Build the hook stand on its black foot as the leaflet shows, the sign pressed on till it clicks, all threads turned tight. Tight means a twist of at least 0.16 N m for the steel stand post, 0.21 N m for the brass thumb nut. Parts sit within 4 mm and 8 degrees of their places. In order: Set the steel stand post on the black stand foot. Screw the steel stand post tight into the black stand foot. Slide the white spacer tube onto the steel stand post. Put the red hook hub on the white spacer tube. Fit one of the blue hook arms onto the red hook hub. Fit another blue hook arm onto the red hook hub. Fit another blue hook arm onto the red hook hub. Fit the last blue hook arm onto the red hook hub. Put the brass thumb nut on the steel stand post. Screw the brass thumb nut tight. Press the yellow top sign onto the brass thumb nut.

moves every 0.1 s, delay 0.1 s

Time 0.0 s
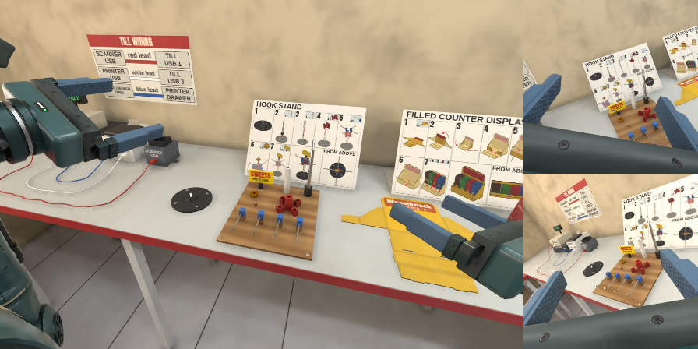C532 R561560323457507590589521541110e603611225 L455534349553506584575543450110e418604298 E522531

hold
E490505
E466517
E438530
E420539
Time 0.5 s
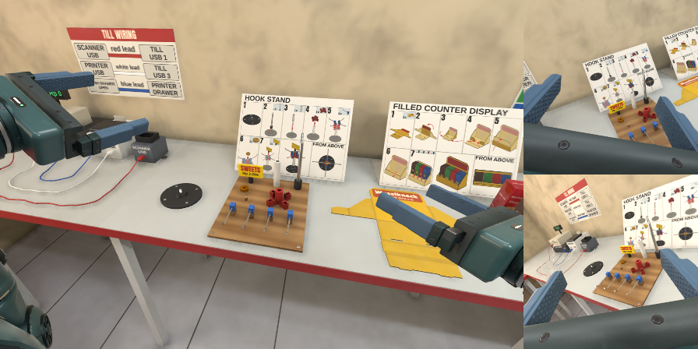C535 R550559329447507585584521551110e603610237 L442533343543506590580544458110e410603288 E516534

E424537
E449525
hold
hold
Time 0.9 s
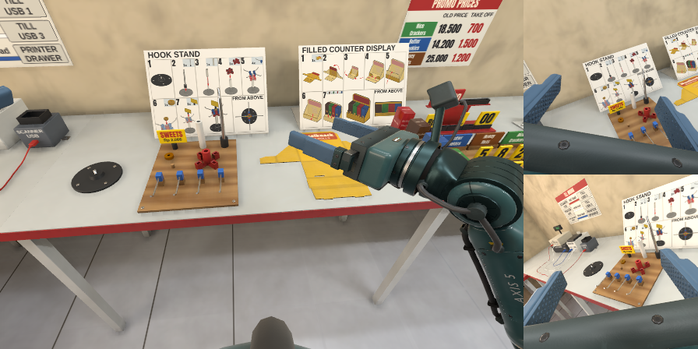C543 R522557338427507568568521571110e598607263 L415530323519506598588544480110e399600262 E501542

hold
hold
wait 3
R500495500e500495500 L500495500e500495500
R500488500e500488500 L500488500e500488500
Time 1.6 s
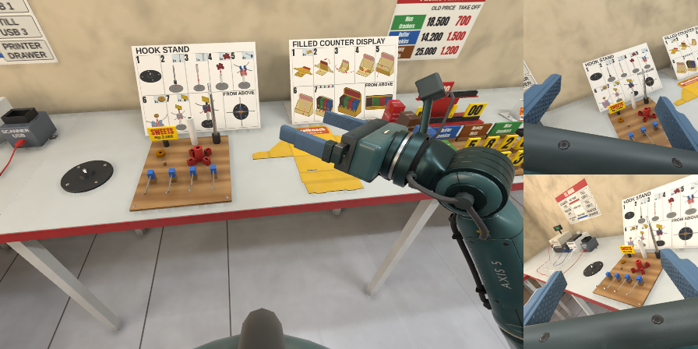C543 R521556338426507567567521571110e598607264 L414530323518506598588543481110e398599261 E500542

R500483500e500483499 L500483500e501483500
R500485500e500484499 L500485500e501485499
R500492500e500491499 L500492500e501492499
R500498500 L500498500
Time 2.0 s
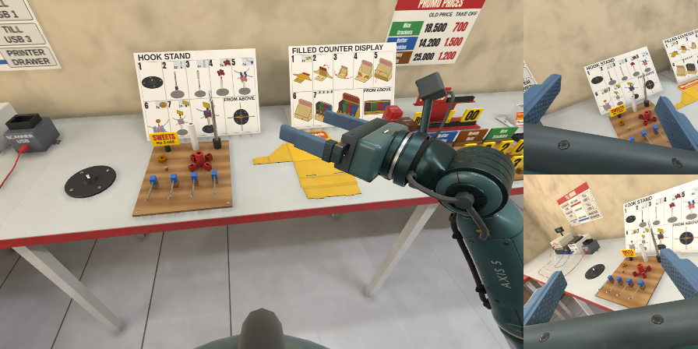C543 R521556339426506567567521571110e597607264 L414530323518506598588544481110e398600261 E500542

hold
hold
hold
hold
B501502500
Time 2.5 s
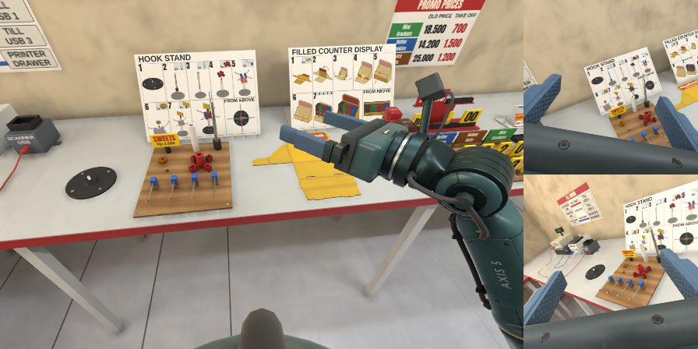C543 R521556339426507567567521571110e598607263 L414530323518506598588543481110e398600261 E500542

B503505501
B506509502
B508513503
B509516503
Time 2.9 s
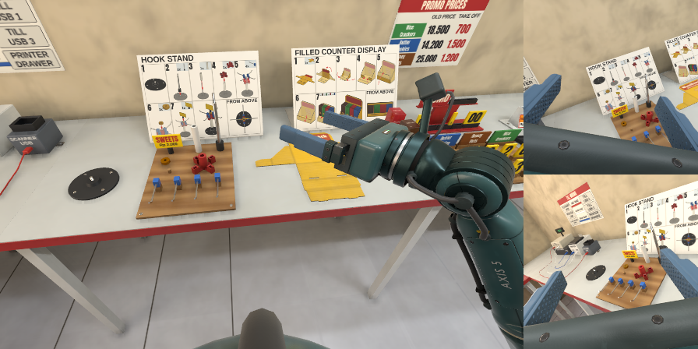C543 R521556339426506567567521571110e598607263 L414530323518506598588544481110e399600261 E500542

B511519504
B513522504
B515524505
B516527505
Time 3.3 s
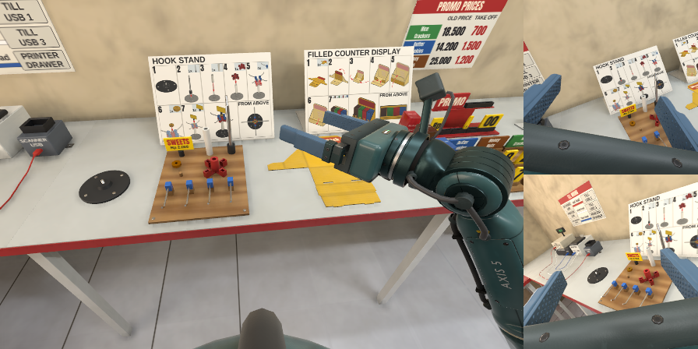C543 R521556339426507567567521571110e597607264 L414530323518506598588544481110e398600261 E500542

B517529506
B519532506
B520534507
B521535507
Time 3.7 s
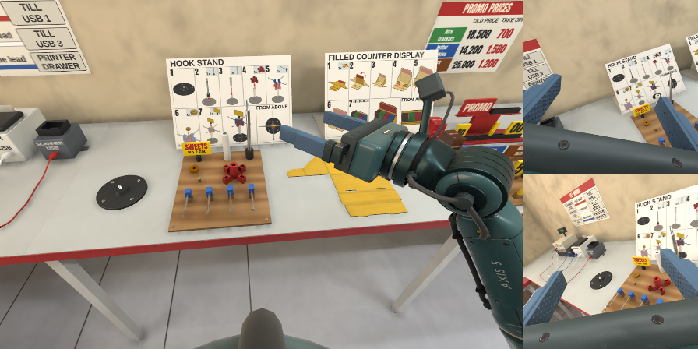C543 R521556338426507567567521571110e597607263 L414530323518507598588544481110e398600261 E500542

B522537507
B523538507
B523539508
B523539508
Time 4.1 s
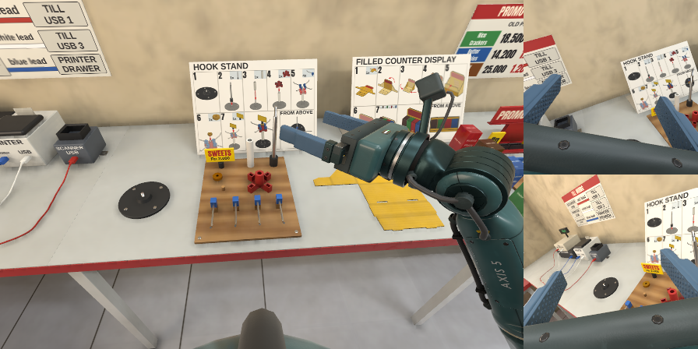C543 R521556338426507567567521571110e598607263 L414530323518507598588543481110e398600261 E500542

B523539508
B524540508
B524539508
B523538507
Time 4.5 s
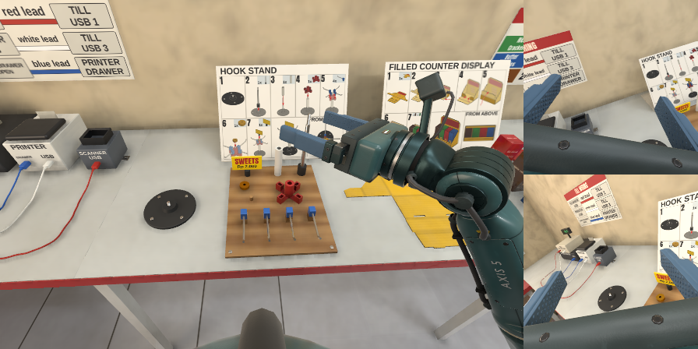C543 R521556338426507567567521571110e598607263 L414530323518507598588543481110e398600261 E500542

B522537507
B521536507
B520535507
B519533507
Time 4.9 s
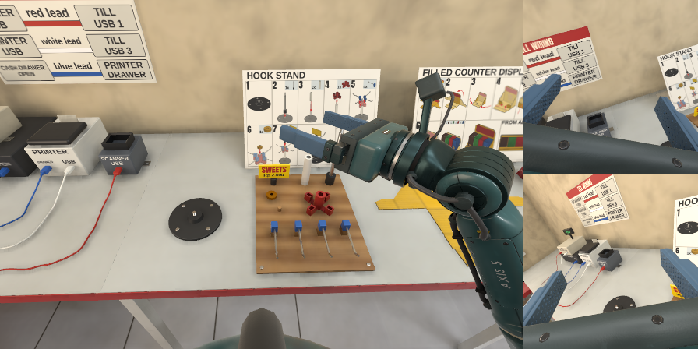C543 R521556338426507567567521571110e598607263 L414530323518507598588543481110e398600261 E500542

B518530506
B517528506
B516526505
B514523505
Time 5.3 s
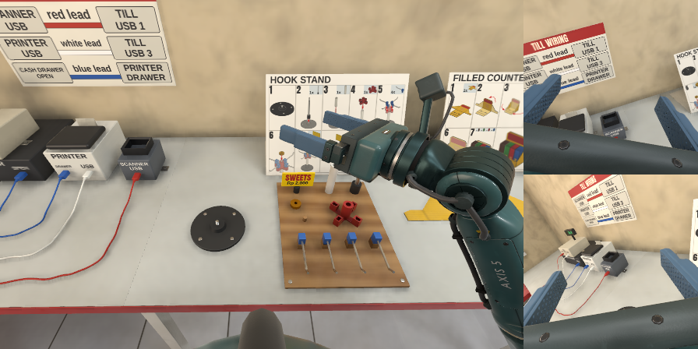C543 R521556339426507567567521571110e599607262 L414530323518506598588544481110e400600260 E500542

B512520504
B510517503
B509514502
B507511502
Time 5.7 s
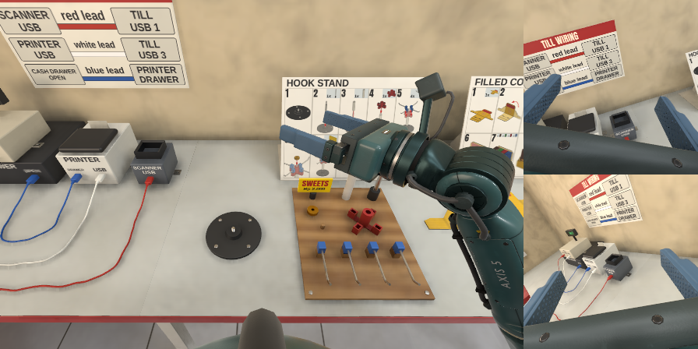C543 R521556338426507567567521571110e598607263 L414530323518506598588543481110e398600261 E500542

B504508502
B502504501
hold
hold
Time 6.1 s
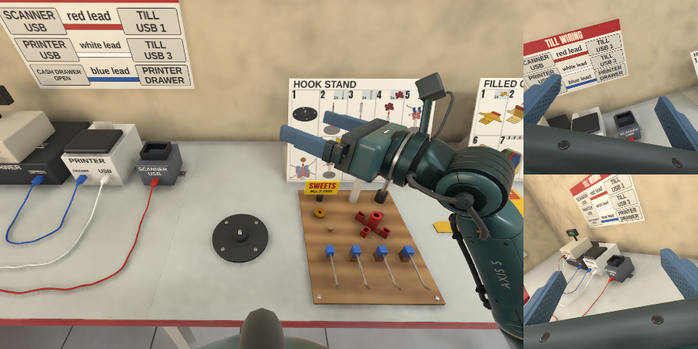C543 R521556339426507567567521571110e598607264 L414530323518506598588543481110e398600261 E500542

hold
hold
R508504505497498494460
R517509511494496488460
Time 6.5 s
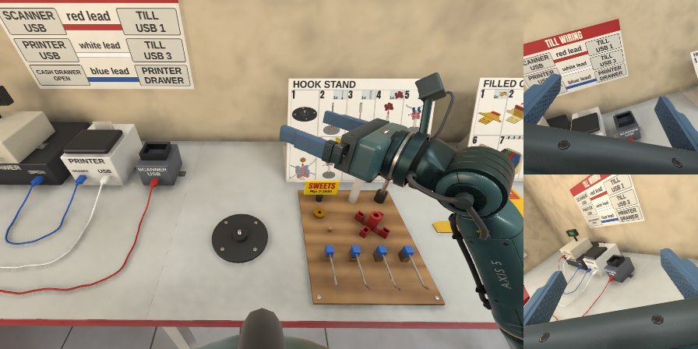C543 R523557339426510566567520572107e600606265 L414530323518506598588543481110e398600261 E500542

R526511515492495483460
R530513516491494481460
R534514518490493479462
R536515520489492477500
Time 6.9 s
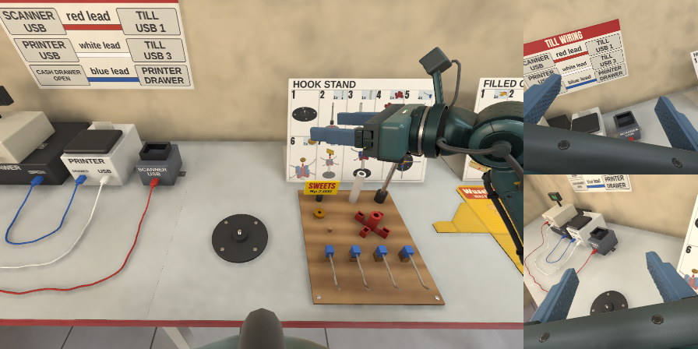C543 R535562346427538557564511576071e611591272 L414530323518506598588544481110e398600261 E500542

R538514520488492476500
R539514519488493476500
R540514519488493476500
R540514519488493476500
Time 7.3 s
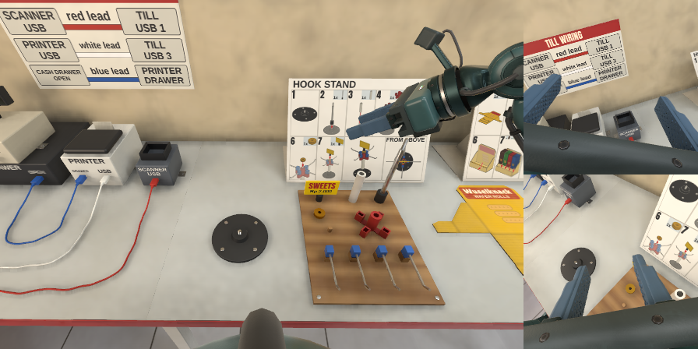C543 R551568354440570539557503582051e615576282 L414530323518506598588543481110e398600261 E500542

R540513519489493477500
R540513519489492476500
R541513519489492476500e489468522
R540513518489493476500e489465520
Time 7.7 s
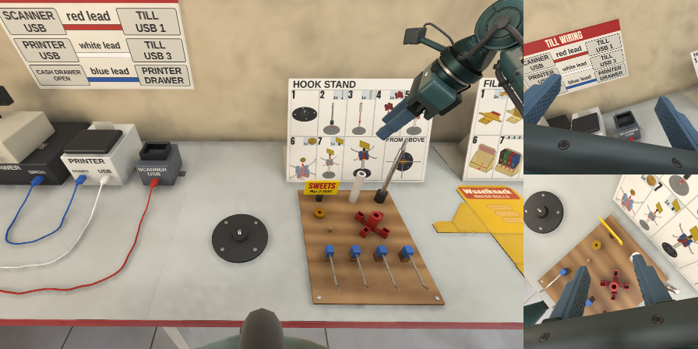C543 R568574363465592519546500589051e611563292 L414530323518506598588543481110e398600261 E500542

R540514518489493477500e488465517
R538514518490493478500e485467516
R532512515492495482500e484476514
R523509511495496487500
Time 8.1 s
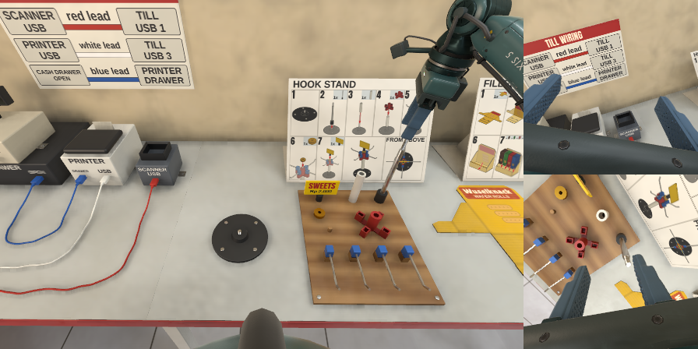C543 R583579369491600504538500593051e606551297 L414530323518506598588543481110e398600261 E500542

R512506506498498492500
hold
hold
R500500500500500500500
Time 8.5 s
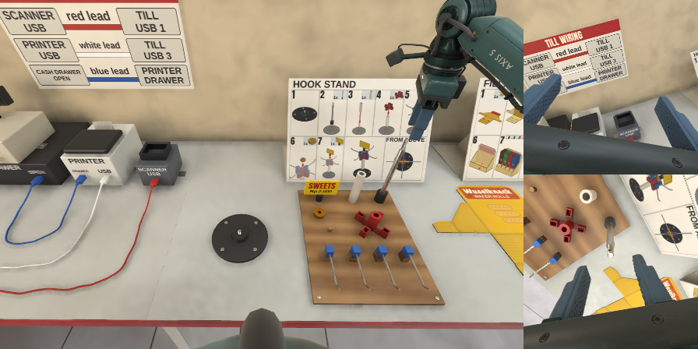C543 R587581371500600500536500593051e602548300 L414530323518506598588544481110e398600261 E500542

hold
hold
R497510502500499502475
R495521503501499503500
R496531502
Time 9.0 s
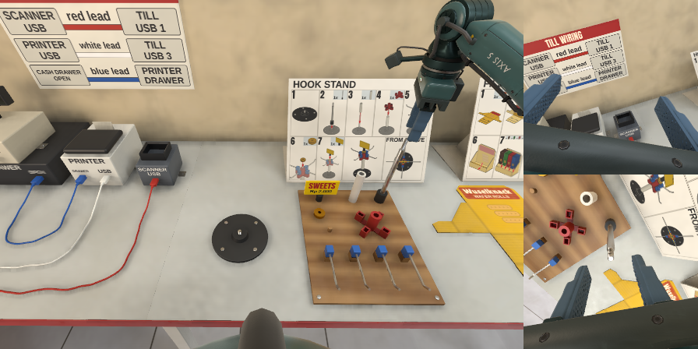C543 R586585372498600500535500594040e602550300 L414530323518506598588543481110e398600261 E500542

R498535501500499501500
R498536500
R498533500
R499525500
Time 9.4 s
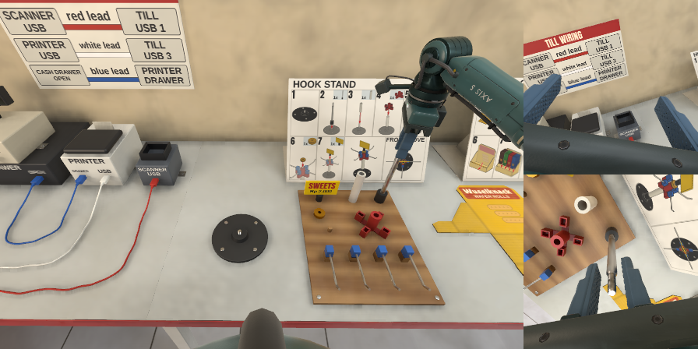C543 R585600372497600500534501594026e603557299 L414530323518506598588543481110e398600261 E500542

R500516500
R500508500
hold
hold
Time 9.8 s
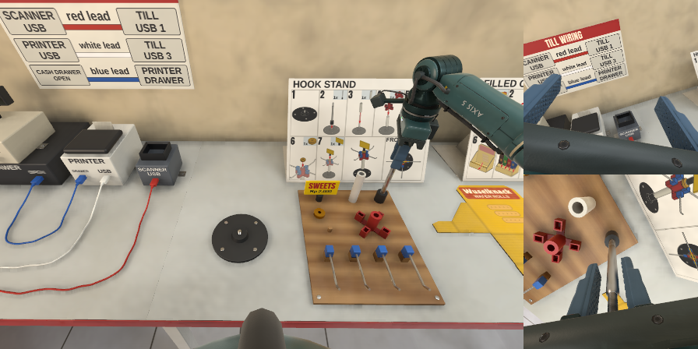C543 R585604372497600500534501594026e603559299 L414530323518506598588543481110e398600261 E500542

R500500500500500500474
hold
hold
hold
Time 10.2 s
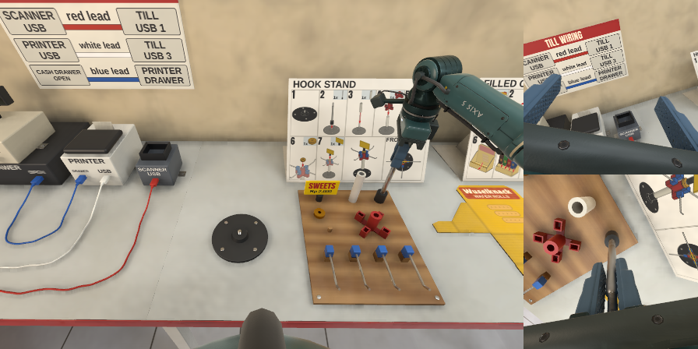C543 R585604372497600500534501594012e603559299 L414530323518506598588543481110e398600261 E500542

hold
hold
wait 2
R500489500
R500477500
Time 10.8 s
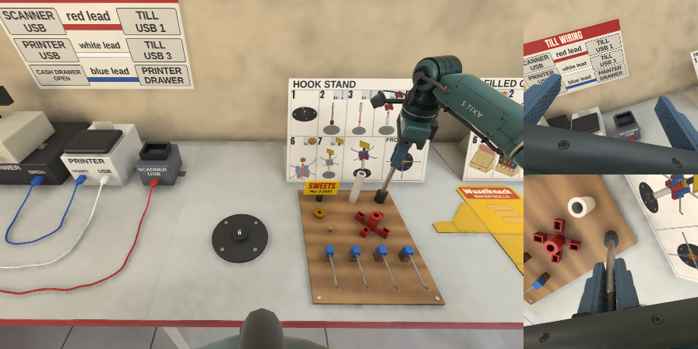C543 R585603372497600500534501594011e603558299 L414530323518507598588544481110e398600261 E500542

R499462499500499500500
R495452498500496500500
R487449496501489500500
R479452493501482500500e498475503
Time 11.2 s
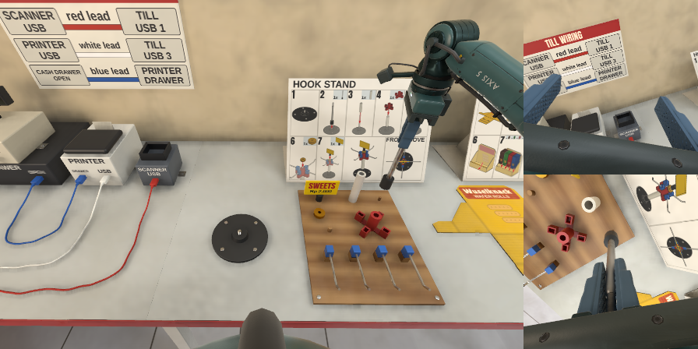C543 R583585371497600501527500596011e602550300 L414530323518506598588544481110e398600261 E500542

R470464490500475500500e498473502 Le500500499
R463477488500470500500e497475502
R459489487500467500500e496481502
R458498487500466500500e494489503
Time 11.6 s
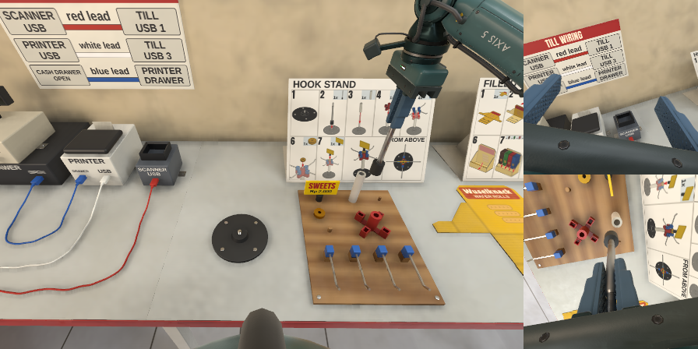C543 R568573366497600501484499599011e601540301 L414530323518506598588544481110e398600261 E500542

R457505487500465500500
R457509487500466500500
R457511486500466501500
R457512486500466501500
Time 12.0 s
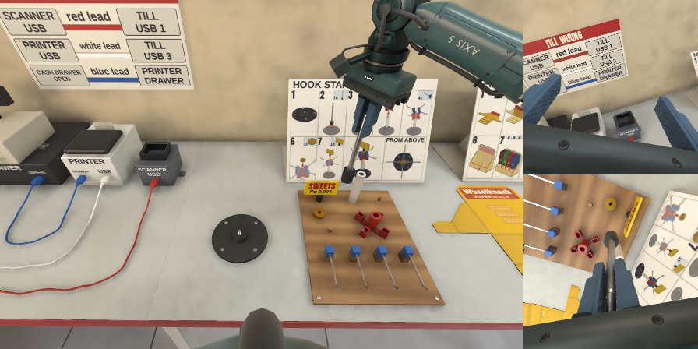C543 R549577360497600500437498578011e597541303 L414530323518507598588543481110e398600261 E500542

R457512487501466500500
R457512487501467500500
R456512486500466500500
R456512486500466500500
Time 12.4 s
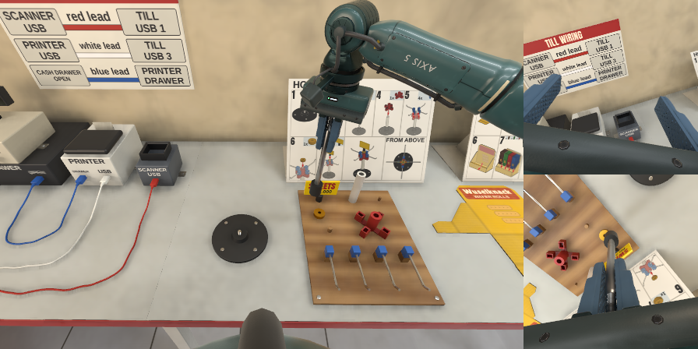C543 R533582355497600500410497543011e591543306 L414530323518507598588543481110e398600261 E500542

R455514486501466500500
R454515486501466500500
R454514486501467500500
R453515486501467499500
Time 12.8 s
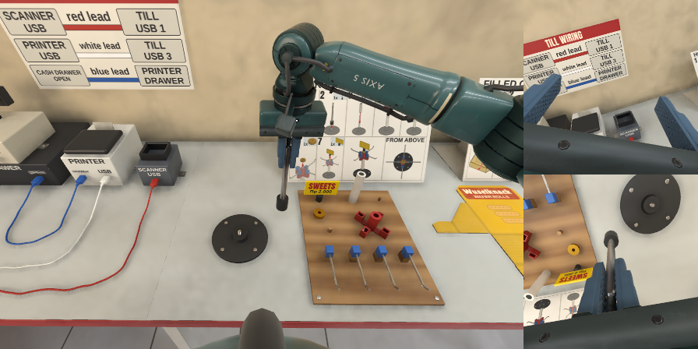C543 R511589348497600500401497487011e577546311 L414530323518507598588543481110e398600261 E500542

R453516486500468500500
R457516486500471500500
R468513490501479500500
R478508493501486500500
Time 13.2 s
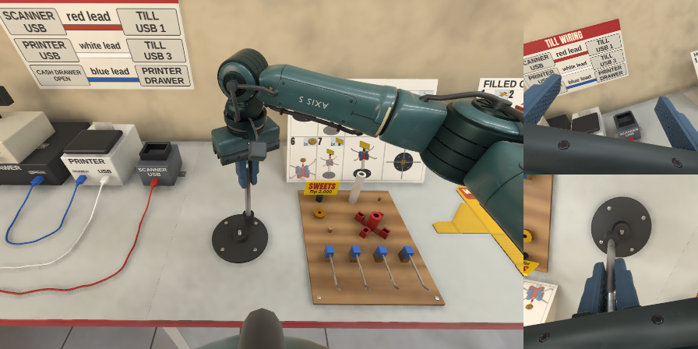C543 R493596343497600500414498448011e563548312 L414530323518507598588543481110e398600261 E500542

R488504496500493500500
hold
hold
hold
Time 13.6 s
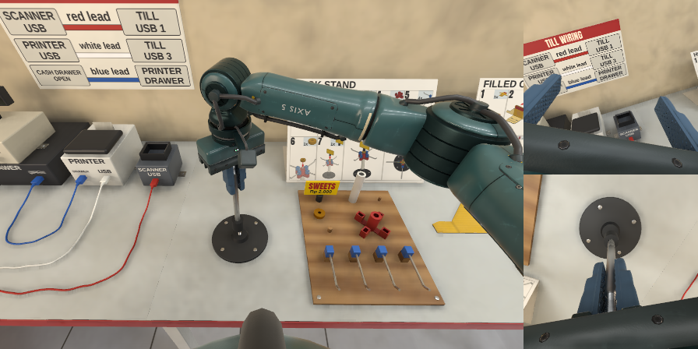C543 R490597342497600500418498443011e560549312 L414530323518506598588544481110e398600261 E500542

hold
R500500500
R501502500
R501503500
R501504499
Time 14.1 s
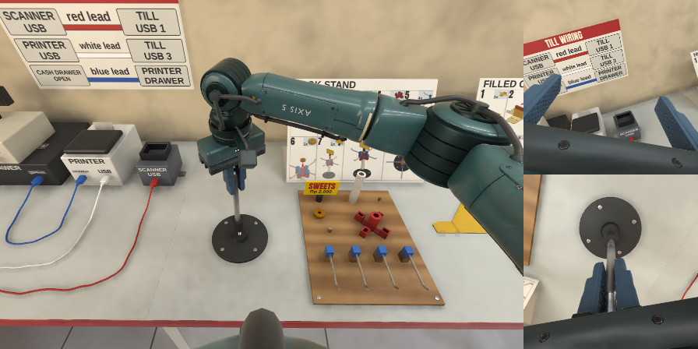C543 R490597342497600500418498443011e561549312 L414530323518506598588543481110e398600261 E500542

R501504499
R501504499
R501504499
R500504500
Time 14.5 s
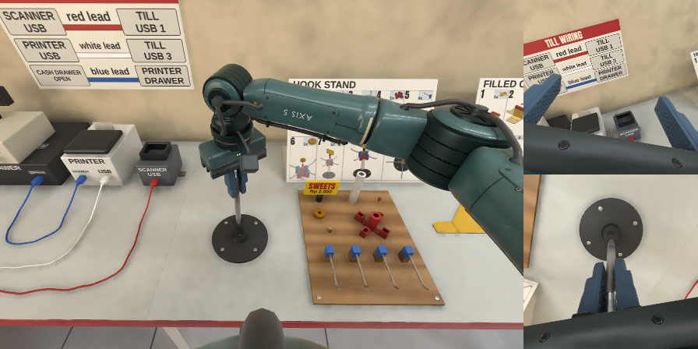C543 R490599341497600500418498443011e561550312 L414530323518506598588543481110e398600261 E500542

R500504500
R500504500499499500500
R500504500
R500499500500500500500
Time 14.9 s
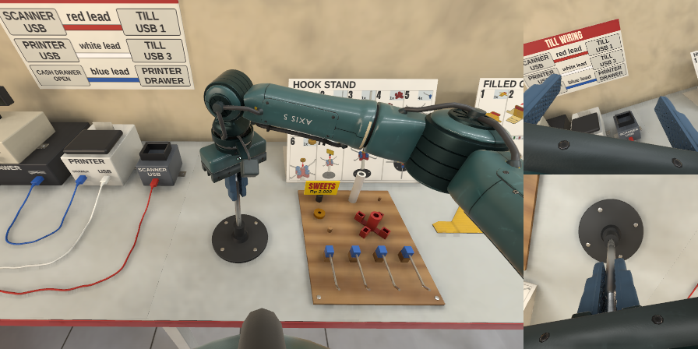C543 R490601341498600500418498443011e561551312 L414530323518507598588543481110e398600260 E500542

R501499499
hold
hold
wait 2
R502499499500504500500
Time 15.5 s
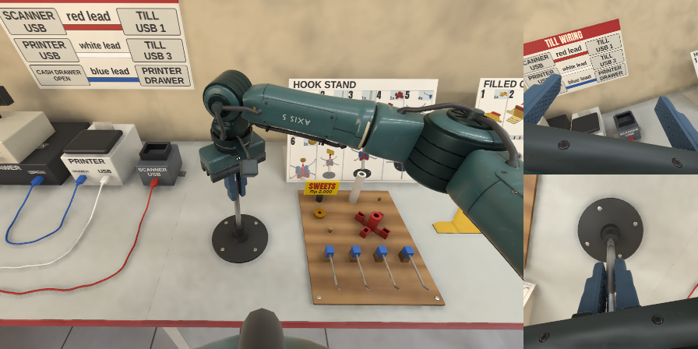C543 R490601341497600500418498443011e561551312 L414530323518507598588543481110e398600260 E500542

R502499500499522500500
R501499500499542501500
R501499501499551501500
R501499501499553501500
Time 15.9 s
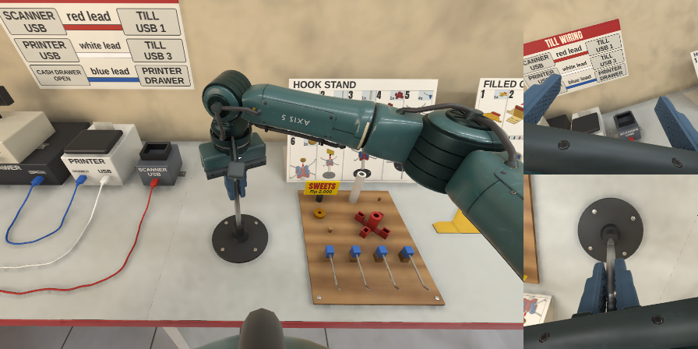C543 R490601342498600500404498471011e561551312 L414530323518506598588543481110e399600261 E500542

R501499502499553501500
R502499502499554502500
R502499501499555502500
R503499501499555502500
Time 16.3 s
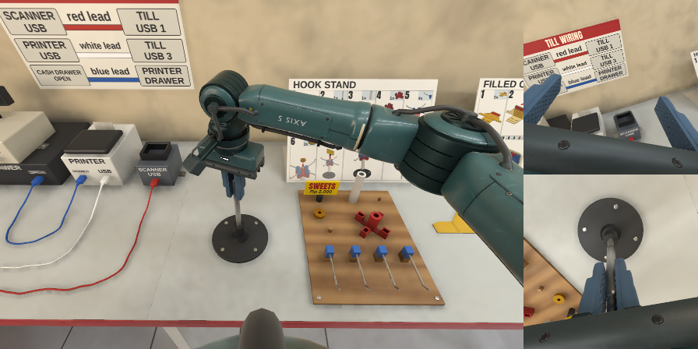C543 R490601342499600500416499554011e560552312 L414530323518506598588543481110e399600261 E500542

R503499501499554502500
R504499501500554502500
R504499500500554502500
R504499500500554501500
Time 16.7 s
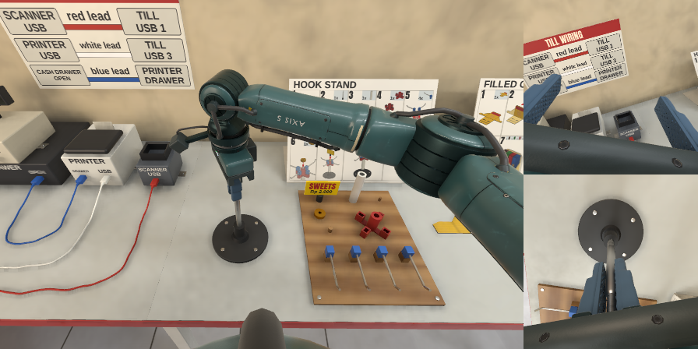C543 R489601342498600499479500598011e559553312 L414530323518507598588543481110e399600260 E500542

R504499499500554501500
R504499499500554501500
R504499498500555501500
R504499497500553501500e503509499
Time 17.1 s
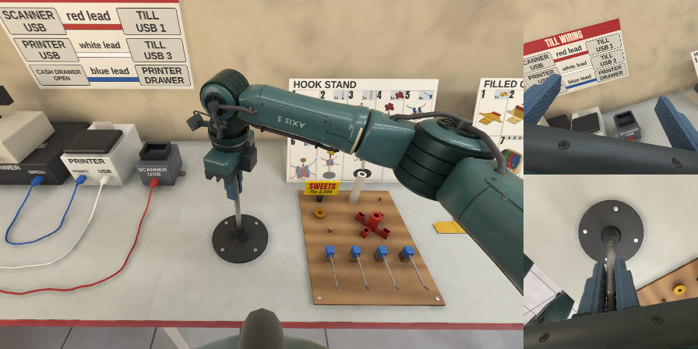C543 R489601342498600500555502583011e559554311 L414530323518507598588543481110e399600260 E500542

R504499497499554501500e503508499
R503499496499554501500e503506499
R503499496499554501500e502507499
R502499496499552501500e501507499
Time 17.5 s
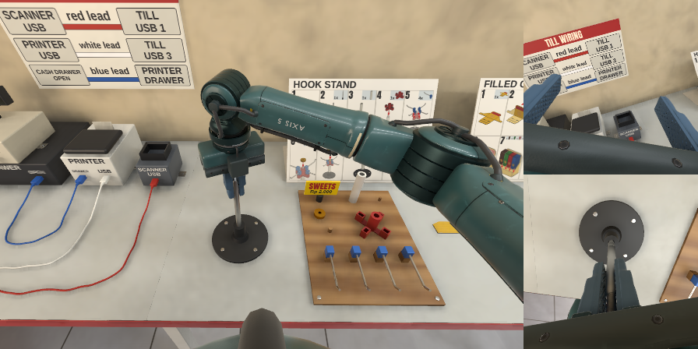C543 R490601343498600500596502528011e559557311 L414530323518507598588543481110e399600260 E500542

R502499496499552502500
R501499496499554502500
R500499496499553502500
R500499496499553502500
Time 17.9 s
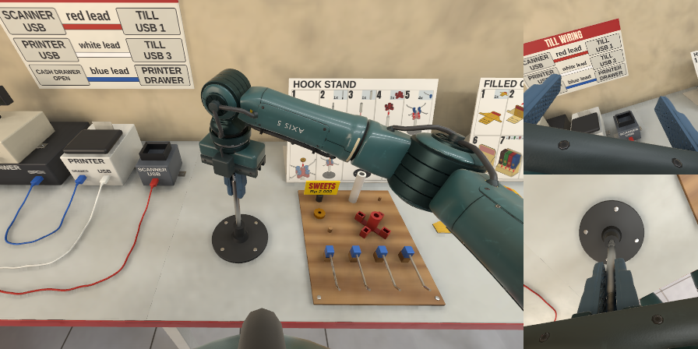C543 R490601343499600500583501444011e558559311 L414530323518507598588543481110e398600260 E500542

R499499496499553503500
R499499497499550503500
R498499497500531502500
R498499498500512502500
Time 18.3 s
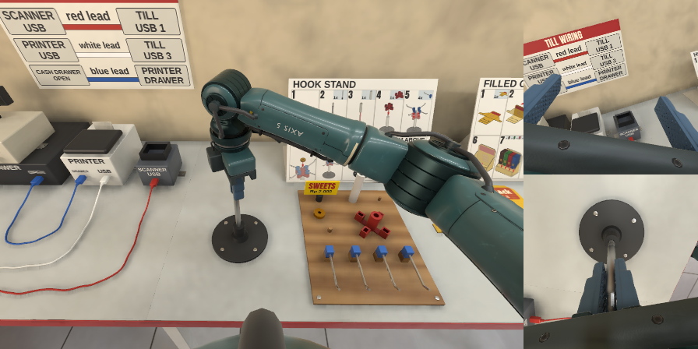C543 R490601342499600499525500403011e557561310 L414530323518507598588544481110e398600261 E500542

hold
hold
R500499500500500500500
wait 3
R500500499500500500510
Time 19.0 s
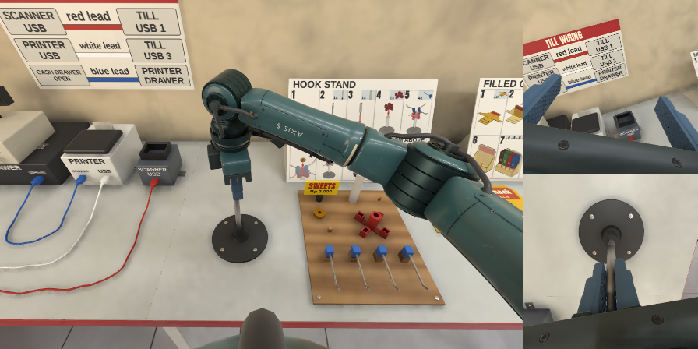C543 R491601342499600499520499402011e558562310 L414530323518506598588543481110e398600261 E500542

R500500499500500500508
hold
hold
R499500500501492501500
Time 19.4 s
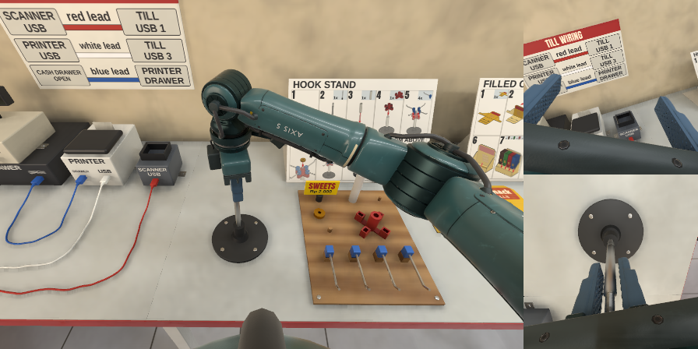C543 R490601342499600499521499402019e558562310 L414530323518506598588544481110e398600261 E500542

R499500500501472501500
R499499499500455501500
R499499499500448500500
R499500500501447500500
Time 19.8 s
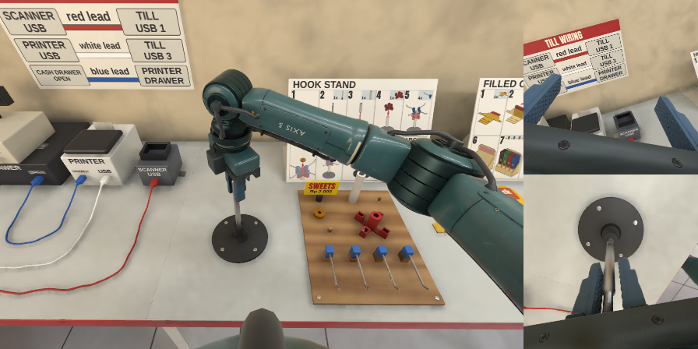C543 R490601342497600499562501422019e559560311 L414530323518506598588543481110e398600261 E500542

R500500500501447500500
R500500500501447500500
R500500500501447499500
R500500500501448499500
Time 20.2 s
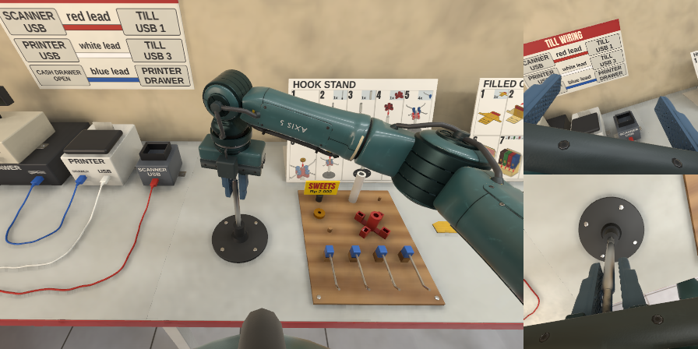C543 R490601342497600500599503489019e559558311 L414530323518506598588543481110e398600261 E500542

R500500500500448500500e501499500
R500500500500448500500
R500500500501447499500
R500500500501447499500
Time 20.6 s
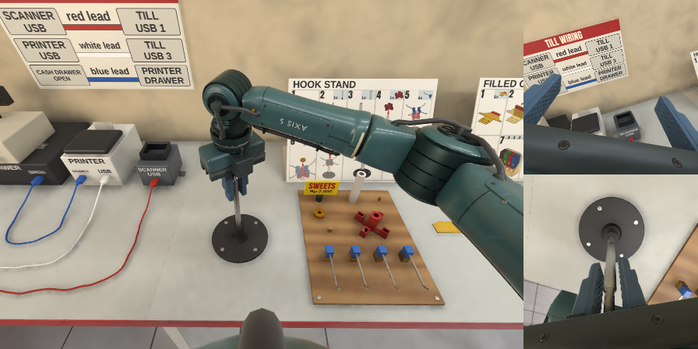C543 R490601342498600500571502570019e560555312 L414530323518506598588543481110e398600261 E500542

R500500500501447500500
R500500501500447500500
R501500500500448500500
R500500500501448500500
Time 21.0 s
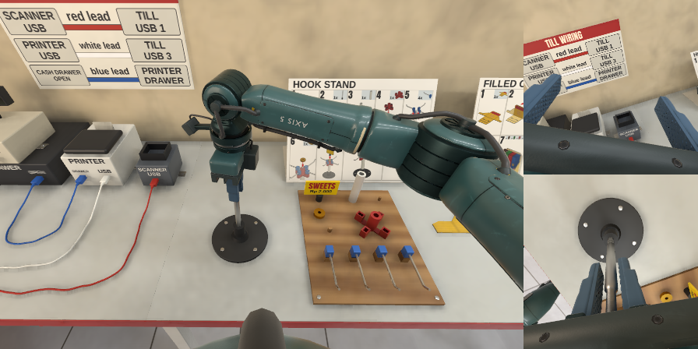C543 R490601342497600499501501600019e560553312 L414530323518506598588543481110e398600261 E500542

R500500500501447500500
R500500500501447499500
R500500500501447499500
R500500500500447500500e500500500
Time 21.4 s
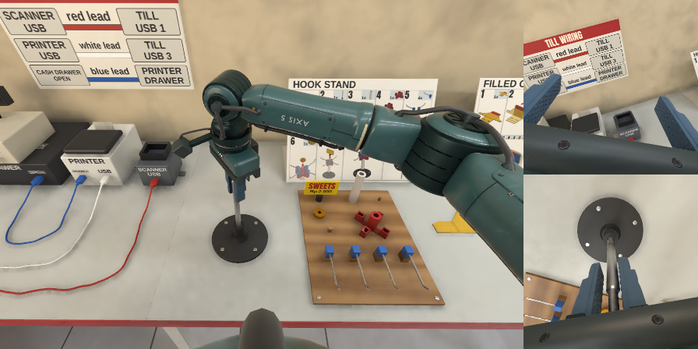C543 R490601342498600500430498571019e560552312 L414530323518506598588543481110e398600261 E500542

R500500500500448500500
R500500500501447499500
R500500500501447499500
R500500499500455500500
